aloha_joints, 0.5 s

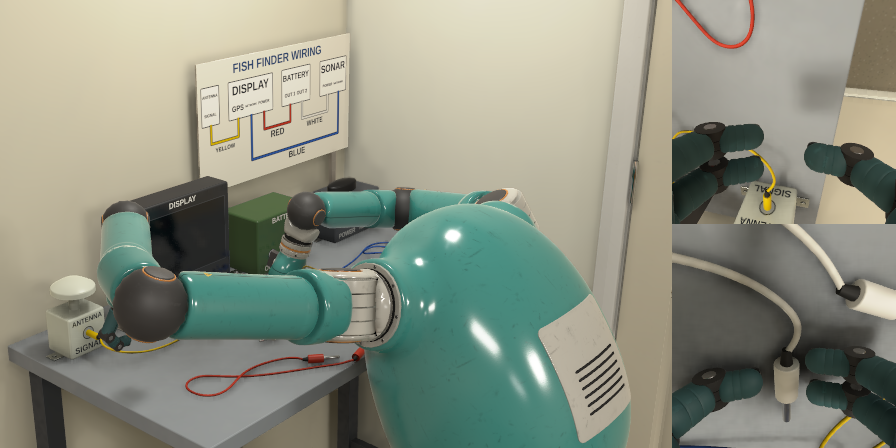R joints 95 45 -55 119 71 -93 -8, 452 -10 2, 18 20 -96, -15 97 17, 26, tips 0 -22 128, 12 21 131, -12 21 131. L joints 105 109 -68 122 108 -73 -51, 448 330 99, 19 -18 -96, 2 98 -18, 25, tips 0 21 130, 12 -21 131, -12 -20 130. Torso joints 358. Base. Camera -749 1293 869, 59 -73 -35, -78 -63 1
[1.835, 1.911, -1.183, 2.136, 1.893, -1.273, -0.892, 0.20, 0.000, 0.021, 0.130, 0.012, -0.021, 0.131, -0.012, -0.020, 0.130, 1.655, 0.785, -0.967, 2.083, 1.238, -1.620, -0.143, 0.21, 0.000, -0.022, 0.128, 0.012, 0.021, 0.131, -0.012, 0.021, 0.131, 0.358, 0.000, 0.000, 0.000]

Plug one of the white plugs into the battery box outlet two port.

[1.835, 1.911, -1.182, 2.135, 1.893, -1.274, -0.893, 0.19, 0.000, 0.022, 0.130, 0.012, -0.021, 0.130, -0.012, -0.021, 0.131, 1.650, 0.781, -0.971, 2.082, 1.231, -1.613, -0.143, 0.10, 0.000, -0.016, 0.129, 0.012, 0.012, 0.131, -0.012, 0.012, 0.131, 0.358, 0.000, 0.000, 0.000]
